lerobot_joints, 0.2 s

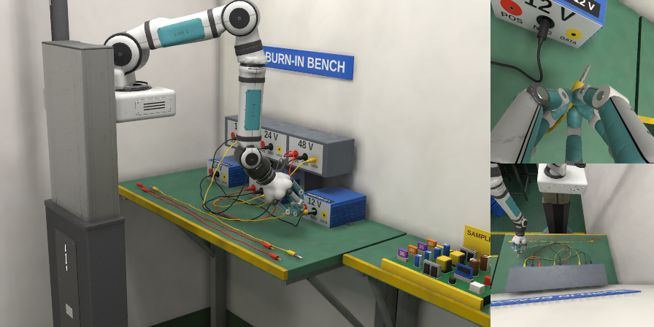R joints 45 66 116 -25 -45 107, 480 -310 83, 64 -22 -74, -52 -83 -21, 8, tips 0 -12 146, 10 -3 145, 7 9 145, -5 12 146, -11 -5 146. Torso joints 902. Base. Camera -895 -1759 752, 60 76 -25, 78 -62 1
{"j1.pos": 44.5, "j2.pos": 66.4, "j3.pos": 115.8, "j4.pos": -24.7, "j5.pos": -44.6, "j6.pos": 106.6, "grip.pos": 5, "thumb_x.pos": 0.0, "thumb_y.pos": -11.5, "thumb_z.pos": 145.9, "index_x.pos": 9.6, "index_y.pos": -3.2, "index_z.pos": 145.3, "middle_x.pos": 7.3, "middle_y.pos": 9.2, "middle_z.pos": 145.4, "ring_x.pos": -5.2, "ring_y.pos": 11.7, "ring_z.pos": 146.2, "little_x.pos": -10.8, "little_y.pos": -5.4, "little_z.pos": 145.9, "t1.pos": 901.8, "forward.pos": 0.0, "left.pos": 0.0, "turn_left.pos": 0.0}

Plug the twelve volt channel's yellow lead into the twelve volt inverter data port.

{"j1.pos": 46.0, "j2.pos": 67.7, "j3.pos": 111.5, "j4.pos": -35.7, "j5.pos": -41.8, "j6.pos": 108.7, "grip.pos": 0, "thumb_x.pos": 0.0, "thumb_y.pos": -7.6, "thumb_z.pos": 143.8, "index_x.pos": 4.5, "index_y.pos": -1.2, "index_z.pos": 142.6, "middle_x.pos": 3.8, "middle_y.pos": 4.4, "middle_z.pos": 142.3, "ring_x.pos": -2.5, "ring_y.pos": 3.7, "ring_z.pos": 142.3, "little_x.pos": -4.6, "little_y.pos": -1.2, "little_z.pos": 142.2, "t1.pos": 901.8, "forward.pos": 0.0, "left.pos": 0.0, "turn_left.pos": 0.0}
